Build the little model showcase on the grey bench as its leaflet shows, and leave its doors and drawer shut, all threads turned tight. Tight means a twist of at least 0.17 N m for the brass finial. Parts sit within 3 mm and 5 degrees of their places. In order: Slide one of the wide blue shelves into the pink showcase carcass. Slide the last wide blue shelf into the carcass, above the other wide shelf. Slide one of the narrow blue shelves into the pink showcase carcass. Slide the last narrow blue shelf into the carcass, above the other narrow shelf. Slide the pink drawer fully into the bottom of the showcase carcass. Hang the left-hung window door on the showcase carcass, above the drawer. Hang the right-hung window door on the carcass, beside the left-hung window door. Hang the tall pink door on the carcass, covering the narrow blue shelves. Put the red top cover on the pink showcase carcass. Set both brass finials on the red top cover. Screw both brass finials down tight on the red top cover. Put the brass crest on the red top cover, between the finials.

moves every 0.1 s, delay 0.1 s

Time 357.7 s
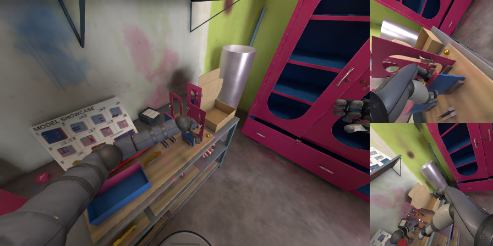C543 R594548306423533555559504581096t515488623i521606624m504606625r487607622l472604602e621608234 L504641381471591531428500431014t515468625i523440626m506438625r490459566l479461560e432597308

Lt500495500i500506500m500505500
Lt500495500i500506500m500505500
Lt500495500i500506500m500506500
Lt500495500m500506500
Lt500498500m500501500
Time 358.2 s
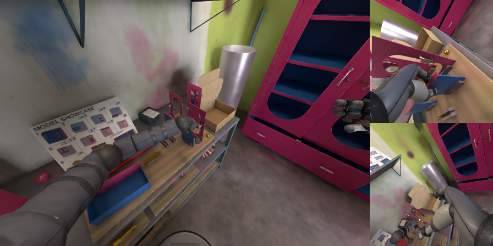C543 R594548306423533555559504581096t515488623i521606624m504606625r487607622l472604602e621608234 L504641381471591531428500431002t515463625i524446627m506445626r490459566l479461560e432597308

Lt501484494i498509496m499505497r500500499l500500499
L500500500t503471486i496515493m499510493r500500497l500500497
Lt505463480i495519491m499514491l501500497
Lm499514491r500500497
Li495520491m499515492r500500497l501499498
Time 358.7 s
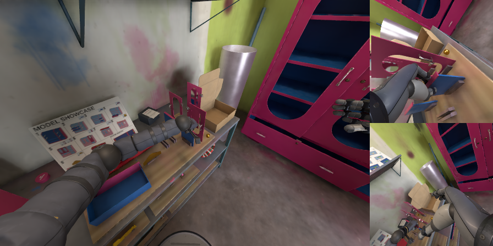C543 R594548306423533555559504581096t515488623i521606624m504606625r487607622l472604602e622608234 L504641381471591531428500431000t514461624i523448626m505448624r491460563l479461557e432597308

Ll500500498
Lr499500497l500500498
Lr499500497l500500498
hold
L501499500r500499498l500499498
hold
L501499500
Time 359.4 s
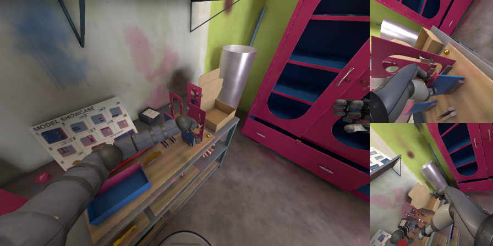C543 R594548306423533555559504581096t515488623i521606624m504606625r487607622l472604602e622608234 L504641381470591530428500431000t515461624i523448626m507448624r490459558l478459552e432597308

Lr500499499l500499499
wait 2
L501496500r500499499
L501492500
L500486500
L500480499500500499500
L500473497499499497500
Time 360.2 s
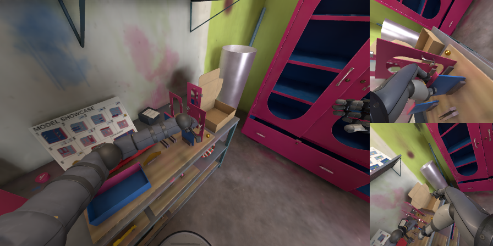C543 R594548306423533555559504581096t515488623i521606624m504606625r487607622l472604602e622608234 L505637381471591530428500431000t515461624i523448626m507448624r490457556l478458551e432595309

L500470494498497495500
L500469489496495493500
L501470486494494491500e493492502
L503474486493493488500e494495501
L505480487492492487500e496500499
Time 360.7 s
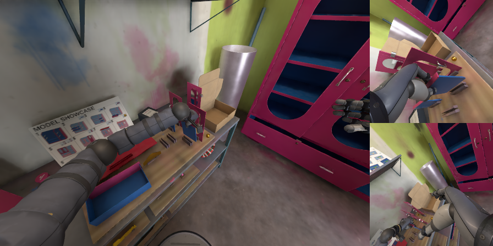C543 R594548306423533555559504581096t515488623i521606624m504606625r487607622l472604602e621608234 L506621376481596522434504425000t515461624i523449626m507448625r490457556l478458551e429592310

L505486490492493488500
L505490495493494489500
L503494499495496492500
L501496501497498495500
L500498501499499498500
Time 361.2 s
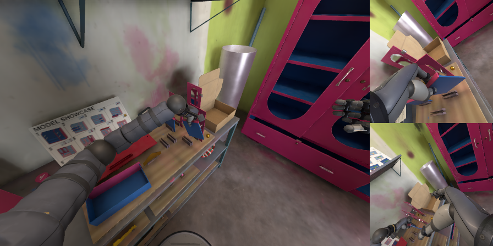C543 R594548306423533555559504581096t515488623i521606624m504606625r487607622l472604602e621608234 L508615372497600510443506418000t515461624i523449626m507448625r490457556l478458551e428593310

L500499501
hold
hold
hold
B500500505
B500500516
